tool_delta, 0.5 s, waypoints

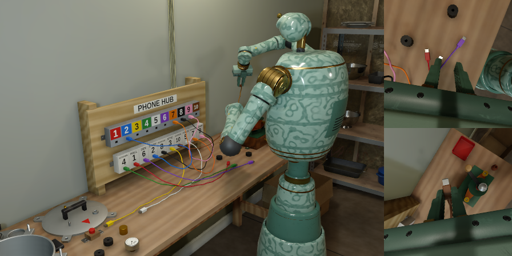R 285 431 2114, -4 91 42, 100 0 9, 14. L 238 667 1759, 18 91 37, 86 4 -52, 26. Base. Camera 818, -1 32 95, 100 2 0

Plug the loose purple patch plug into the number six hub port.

R500500500500500500486 L536537615483511524500 B500500500
